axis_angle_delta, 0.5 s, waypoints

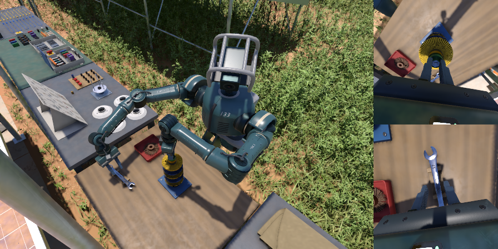R 606 -241 861, -5 37 -93, 99 13 0, 38. L 409 -5 1035, 0 -2 -100, 82 57 -1, 18. Base. Camera 748 479 1836, -47 -52 -72, -73 69 -2

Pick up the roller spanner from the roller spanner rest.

right position: -0.1 0.0 0.1; rotation: 0.62 0.60 -0.50 0.3
left rotation: 0.08 -0.02 1.00 5.3; gripper: 2.4
base: 0.0 0.0 0.0
